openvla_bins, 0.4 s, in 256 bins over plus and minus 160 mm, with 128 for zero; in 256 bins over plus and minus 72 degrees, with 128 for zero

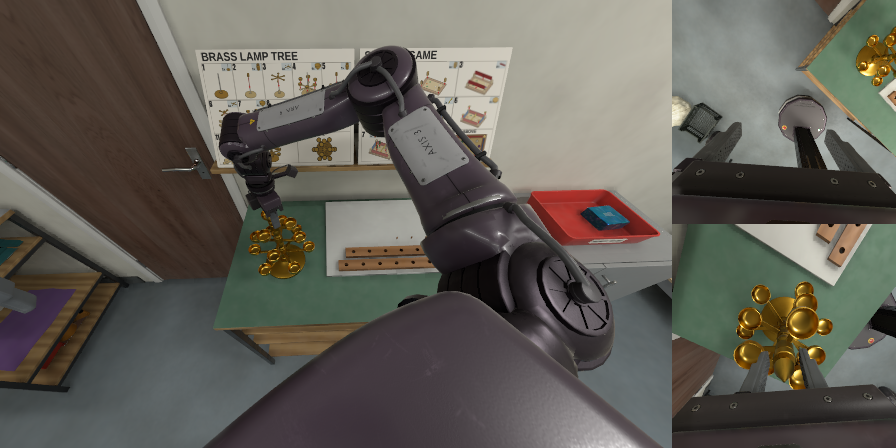R -191 -14 675, 0 64 77, 58 62 -52, 39. L -406 116 231, 0 64 77, 78 -48 40, 110. Base. Head -39 50. Camera 755, 0 -64 -77

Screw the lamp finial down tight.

128 128 128 128 102 97 89 128 128 128 128 128 128 255 128 128 128 128 128
